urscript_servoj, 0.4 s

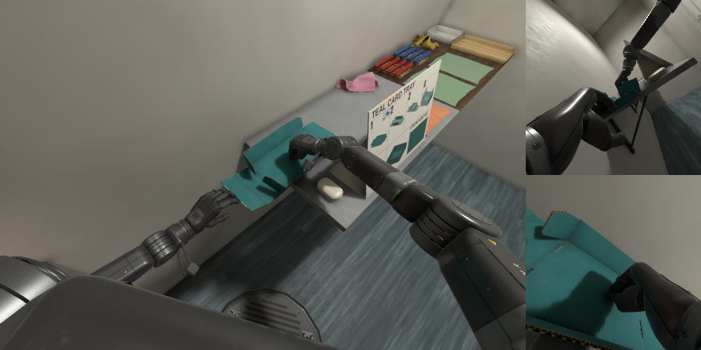R joints 60 11 -75 53 81 -29 -25, 611 39 816, 16 19 -97, 58 77 25, 0, tips 12 52 120, 20 49 125, 1 51 125, -13 51 122, -27 53 110. L joints -24 42 -17 108 12 18 16, 356 199 811, 65 -40 -64, -55 34 -77, 46, tips 15 -16 125, 21 -77 126, 4 -77 125, -12 -78 122, -28 -80 109. Torso joints 329. Base. Head 14 52. Camera 70 20 1412, 58 15 -80, 24 -97 0
servoj([1.0532, 0.1974, -1.3063, 0.9245, 1.4059, -0.5084, -0.4442]) # right
rq_move(255) # right
set_thumb([0.012, 0.052, 0.120]) # right
set_index([0.020, 0.049, 0.125]) # right
set_middle([0.001, 0.051, 0.125]) # right
set_ring([-0.013, 0.051, 0.122]) # right
set_little([-0.027, 0.053, 0.110]) # right
servoj([-0.4207, 0.7375, -0.3000, 1.8878, 0.2132, 0.3132, 0.2735]) # left
rq_move(133) # left
set_thumb([0.015, -0.016, 0.125]) # left
set_index([0.021, -0.077, 0.126]) # left
set_middle([0.004, -0.077, 0.125]) # left
set_ring([-0.012, -0.078, 0.122]) # left
set_little([-0.028, -0.080, 0.109]) # left
set_torso([0.329])
set_base([0.000, 0.000, 0.0000])
set_head([0.2453, 0.9089])

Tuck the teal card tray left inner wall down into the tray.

servoj([1.0486, 0.1931, -1.3071, 0.9174, 1.4117, -0.5117, -0.4505]) # right
set_thumb([0.013, 0.045, 0.121]) # right
set_index([0.022, 0.050, 0.126]) # right
set_middle([0.004, 0.050, 0.125]) # right
set_little([-0.027, 0.054, 0.110]) # right
servoj([-0.3625, 0.6648, -0.3059, 1.8249, 0.2020, 0.4840, 0.2615]) # left
rq_move(123) # left
set_thumb([0.015, -0.015, 0.125]) # left
set_middle([0.004, -0.083, 0.126]) # left
set_little([-0.028, -0.079, 0.109]) # left
set_base([0.000, 0.000, -0.0005])
